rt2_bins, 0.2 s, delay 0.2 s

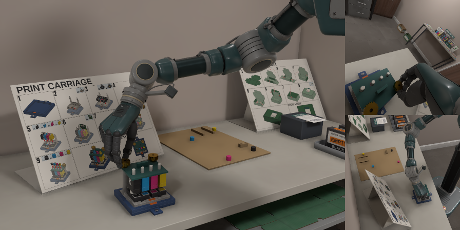R 525 0 104, 1 0 -100, 13 99 0, 5, tips 14 37 123, 22 64 126, 5 49 121, -10 40 59, -21 40 53. Base. Camera 53 692 445, 42 -87 -26, -90 -44 1

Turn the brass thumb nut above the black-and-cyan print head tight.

0 128 129 128 128 128 128 255 128 122 131 128 131 129 128 130 129 128 128 128 128 129 127 128 128 128
